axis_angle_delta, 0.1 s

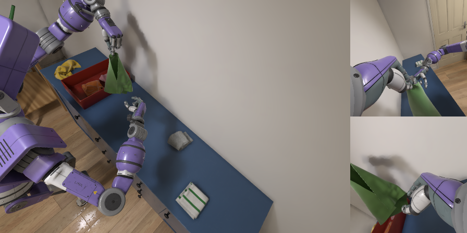R 517 -143 235, 3 97 -25, 100 -3 0, 18, tips 15 23 124, 15 70 125, 6 43 74, -10 40 66. L 538 -16 453, -23 -24 -94, -13 97 -21, 0, tips 12 -40 124, 17 -49 125, 6 -45 62, -10 -43 56. Base. Camera 180 -614 1000, 49 26 -83, 67 -73 16

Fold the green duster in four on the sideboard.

right position: 0.1 0.0 0.1; rotation: 0.70 -0.08 -0.71 0.7; gripper: 1.6; thumb: 0.0 0.3 0.0; index: 0.0 -0.3 0.0; middle: 0.0 0.0 0.0; ring: 0.0 0.0 -0.1
left position: 0.0 0.1 0.0; rotation: 0.00 0.00 1.00 3.5; thumb: 0.6 -2.3 -0.9; index: 0.4 2.4 -1.2; middle: 0.0 0.0 0.0; ring: 0.0 0.0 0.0
base: 0.0 0.0 0.0
